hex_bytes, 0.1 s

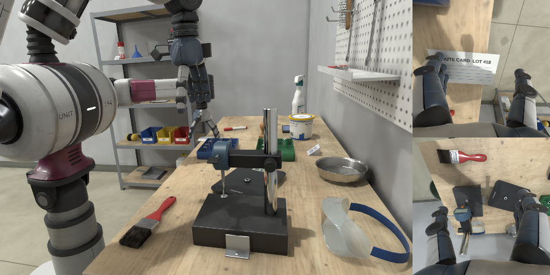R -43 89 648, 0 100 0, 25 0 97, 126, tips 0 -75 145, 23 74 147, 0 74 147, -23 74 147. L -39 369 1319, -1 100 0, -97 -1 25, 126, tips 0 76 145, 23 -74 147, 0 -74 147, -23 -73 146. Camera 387, -2 27 96, 100 7 0

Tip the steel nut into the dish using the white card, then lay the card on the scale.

8008008008008008000008008008008008008008008008008008008008008297FF80080080011F800800800800800800800800800800800800
